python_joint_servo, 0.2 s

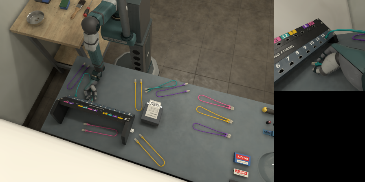R joints -86 64 110 -66 77, 67 621 850, -53 76 -37, 82 57 -1, 12, tips 16 28 125, 16 66 126, 6 44 74. Torso joints 667. Base. Camera -432 933 2090, 16 -34 -93, -95 -30 -5
arm.servo_j([-1.501, 1.119, 1.917, -1.154, 1.343])
arm.gripper.move(0.012)
arm.move_thumb(0.016, 0.028, 0.125)
arm.move_index(0.016, 0.066, 0.126)
arm.move_middle(0.006, 0.044, 0.074)
torso.move(0.667)
base.move(0.000, 0.000, 0.000)

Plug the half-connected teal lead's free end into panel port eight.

arm.servo_j([-1.501, 1.121, 1.917, -1.154, 1.345])
arm.gripper.move(0.007)
arm.move_thumb(0.016, 0.033, 0.125)
arm.move_index(0.016, 0.061, 0.126)
base.move(0.000, 0.000, -0.001)
